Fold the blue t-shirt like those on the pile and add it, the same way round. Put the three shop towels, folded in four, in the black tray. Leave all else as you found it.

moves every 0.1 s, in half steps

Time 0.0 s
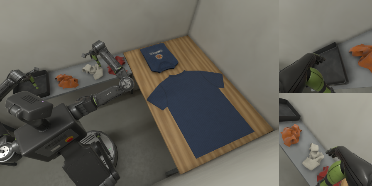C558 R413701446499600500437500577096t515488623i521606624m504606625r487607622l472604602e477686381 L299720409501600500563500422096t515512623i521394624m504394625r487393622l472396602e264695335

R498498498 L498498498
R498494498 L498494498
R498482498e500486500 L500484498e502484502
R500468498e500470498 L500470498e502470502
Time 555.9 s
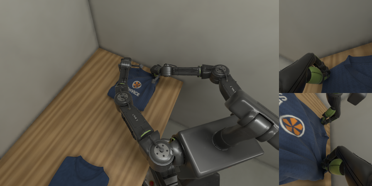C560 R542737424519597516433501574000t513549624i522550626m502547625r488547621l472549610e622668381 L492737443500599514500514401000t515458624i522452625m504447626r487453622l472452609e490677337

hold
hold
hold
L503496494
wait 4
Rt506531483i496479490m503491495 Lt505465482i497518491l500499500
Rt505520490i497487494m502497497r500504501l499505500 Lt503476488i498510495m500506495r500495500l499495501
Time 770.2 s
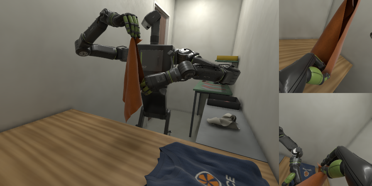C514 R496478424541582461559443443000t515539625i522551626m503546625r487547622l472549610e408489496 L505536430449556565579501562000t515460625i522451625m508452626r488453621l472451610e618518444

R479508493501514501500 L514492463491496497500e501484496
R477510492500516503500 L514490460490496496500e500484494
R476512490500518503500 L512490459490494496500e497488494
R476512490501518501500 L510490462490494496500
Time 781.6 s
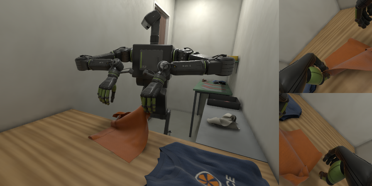C514 R462562446500600500464500407031t515523624i521570625m504568625r487568622l472570610e403514508 L511562419500600500565500576000t515460625i522451625m508452626r488453621l472451610e604506434

Rt500501500
Ri500499500
Rl500501500
hold
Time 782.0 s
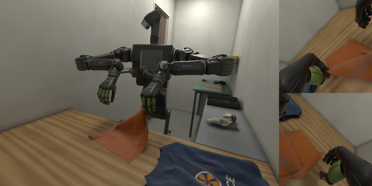C514 R462562446500600500464500407030t515524624i521569625m504569625r487570621l473572609e403514508 L511562419500600500565500576000t515460625i522451625m508452626r488453621l472451610e604506434

hold
hold
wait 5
R499494496500498497500 L501490501
R498490487 L501482499499500501500
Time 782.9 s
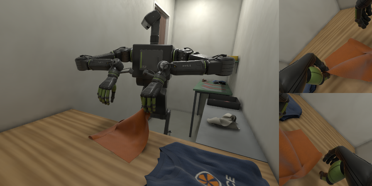C514 R462562445501600500465500406030t515524624i521569625m504569625r487570621l472572609e403514508 L511562419500600500565500576000t515460625i522451625m508452626r488453621l472451610e604506434

R497486480499498496500 L501472493497500503500
R497486477497496494500 L501466490496500504500
R494484475497494494500 L503462489496500504500
R496482470497496494500 L503460489496500504500
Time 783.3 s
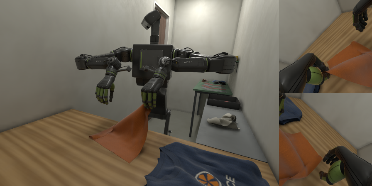C514 R461559440504600499468500405030t515524624i521569625m504570625r487570621l472572609e403513509 L511555416497600497565504576000t515460625i522451625m508452626r488453621l472451610e606503434

R496480470497496494500 L501456490494500503500
R497482472499494493500e500486494 L501456490494500503500
R496482473499494493500 L501458490496500504500e510478501
R497484475497496494500 L501456490494500506500
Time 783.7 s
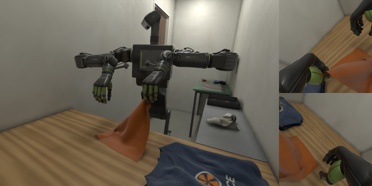C514 R460556433509600498471501404030t515524624i521569625m504570625r487570621l472572609e402510508 L511546414495600494565508575000t515460625i522451625m508452626r488453621l472451610e607500435

R498484476497496494500 L501456490494500506500
R500486477499496493500 L501458493496500504500
R500486477497496492500 L501456493496500504500
R501488482497496492500 L500454492493500504500
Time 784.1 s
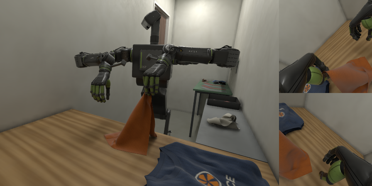C514 R460553428514599497474501403030t515524624i521569625m504570625r487570621l472572609e403510507 L511537411491599490565513575000t515460625i522451625m508452626r488453621l472451610e609496435

R501490482497496489500 L500456494492500506500
R501488482497496486500 L500458494493502507500
R501490482497496486500 L500456494493502507500
R501490482496496487500 L501456493493502507500
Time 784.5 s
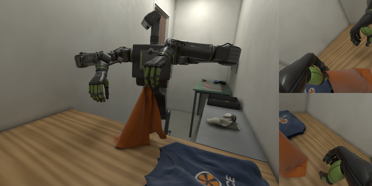C514 R460551423524597496477501403030t515524624i521569625m504570625r487570621l472572609e403510507 L510528409486598485565520573000t515460625i522451625m508452626r488453621l472451610e610494436

R501490482496496484500 L501456496493502507500e504482504
R501490484496496484500 L501456496493502507500
R501490484497498486500 L501456496492502506500
R504492484497498486500 L501456496492502506500
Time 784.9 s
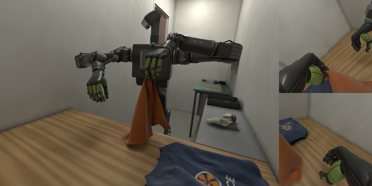C514 R461549419534594494480501402030t515524624i521569625m504570625r487570621l472572609e403511508 L510519408482596480565527571000t515460625i522451625m508452626r488453621l472451610e612490437

R506492486497496486500 L500454494493502507500
R504492487497496486500 L500456494493502507500
R506492489496496484500 L500456497493500507500
R506492489494496486500 L500456497493500507500
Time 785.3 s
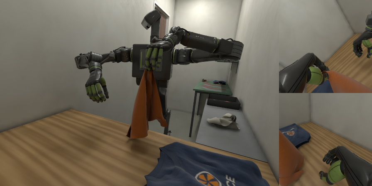C514 R462548416544589493483501401030t515524624i521569625m504570625r487570621l472572609e403512508 L510510406476594475564534569000t515460625i522451625m508452626r488453621l472451610e613488438

R506494491496498487500 L500456497492502506500
R506494494497498486500 L500456497492502506500
R507494496497498483500 L499458499493504507500e504488504
R507494496496498482500 L499458499493504507500e504488504
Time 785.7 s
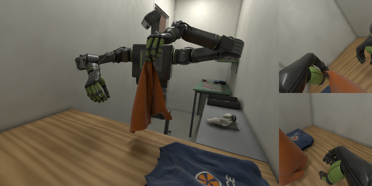C514 R464547414554584492485500401030t515524624i521569625m504570625r487570621l472572609e403514509 L509501405472591471563541566000t515460625i522452625m508452625r488453621l472451610e613486438

R507494499497500480500 L500458497493504507500e504490504
R507494499497500480500 L500458497493504507500
R507496499497500480500 L500458497494504506500
R508496497497500480500 L499458499494504506500
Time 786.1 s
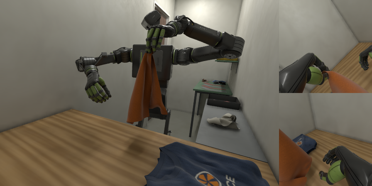C514 R465546413564576491485500401030t515524624i521569625m504570625r487570621l472572609e403517511 L509493404467589468563546562000t515460625i522452625m508452625r488453621l472451610e614484439

R507498499497500480500 L499460499493504507500
R507496499496500482500e501510504 L499460499493504507500
R507498499496500482500 L500458497494502506500
R507496499497500480500 L500460497494502506500
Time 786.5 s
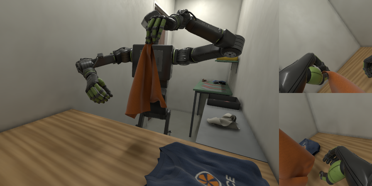C514 R467545412574566489485500401030t515524624i521569625m504570625r487570621l472572609e403520512 L508484403462586465562552558000t515460625i522452625m508452625r488453621l472451610e614482439

R507498499498500482500 L499464499494504506500
R507498499498500484500 L500466500494504506500
R506498500498500487500 L500472500496502504500
R503496500497500492500 L501480501497502503500
